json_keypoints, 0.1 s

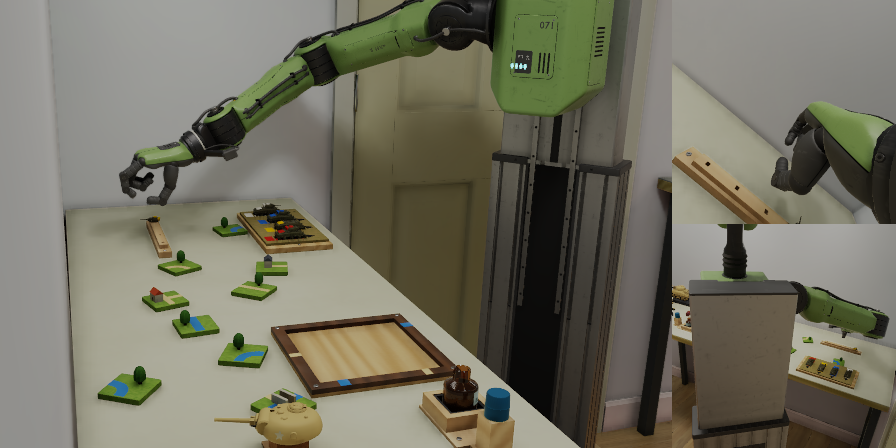R 467 -636 81, 34 -25 -90, 79 -44 42, 11, tips 18 29 107, 17 66 108, 6 43 74, -10 40 66. Base. Camera 1536 461 463, -82 -50 -27, -53 85 3
{"arm": {"points": [425.8, -605.6, 189.6, 454.8, -629.3, 74.6, 479.3, -643.0, 87.8], "thumb": [17.6, 28.6, 106.9], "index": [17.4, 66.0, 107.5], "middle": [6.2, 43.2, 74.3], "ring": [-9.9, 40.2, 66.3]}, "base": [0.0, 0.0, 0.000]}

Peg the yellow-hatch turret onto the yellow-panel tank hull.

{"arm": {"points": [426.5, -609.9, 188.8, 455.0, -636.2, 74.2, 476.4, -653.9, 87.8], "thumb": [17.5, 28.8, 107.2], "index": [17.1, 65.9, 107.4], "middle": [6.1, 43.4, 73.8], "ring": [-9.8, 40.2, 66.4]}, "base": [0.0, 0.0, 0.001]}
